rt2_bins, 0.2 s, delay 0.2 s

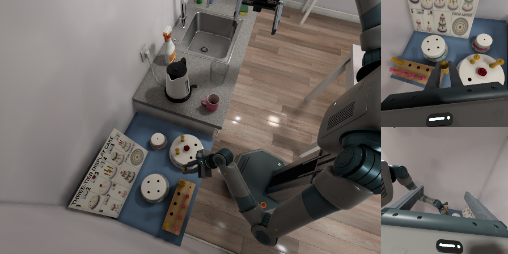R 549 -43 755, -25 96 -11, 97 25 0, 128. L 555 416 211, 53 35 -77, 55 -83 -1, 23. Base. Camera 442 592 1196, 20 -37 -91, -86 -51 2

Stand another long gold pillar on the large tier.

0 128 128 128 128 128 128 0 135 93 127 128 128 110 226 128 128 128
